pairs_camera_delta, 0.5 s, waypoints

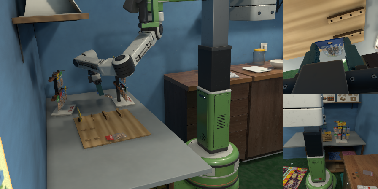R -252 -15 1688, 23 90 37, -27 -31 91, 52. Base. Camera 1459, -6 -96 -29

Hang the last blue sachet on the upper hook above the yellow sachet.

position x=-22 y=-89 z=+75 rotation rx=-1.9 ry=+1.2 rz=+15.8 grip=-1 | base forward=+0 left=+0 turn_left=+0.0
